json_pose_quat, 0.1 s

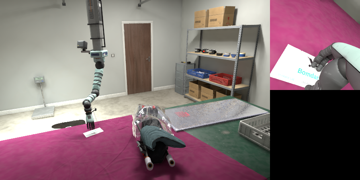R -156 583 46, 5 -8 -100, -62 78 -10, 41, tips 15 19 124, 23 75 125, 5 75 125, -13 75 122, -34 76 109. Base. Camera -1089 2017 967, 28 -91 -31, -96 -28 -4
{"arm": {"position": [-0.156, 0.583, 0.046], "rotation": [0.012, -0.332, 0.942, -0.047], "gripper": 0.041, "thumb": [0.015, 0.019, 0.124], "index": [0.023, 0.075, 0.125], "middle": [0.005, 0.075, 0.125], "ring": [-0.013, 0.075, 0.122], "little": [-0.034, 0.076, 0.109]}, "base": [0.000, 0.000, 0.000]}

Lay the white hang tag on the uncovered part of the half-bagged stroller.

{"arm": {"position": [-0.158, 0.587, 0.027], "rotation": [0.019, -0.332, 0.942, -0.052], "gripper": 0.042, "thumb": [0.015, 0.018, 0.124]}}
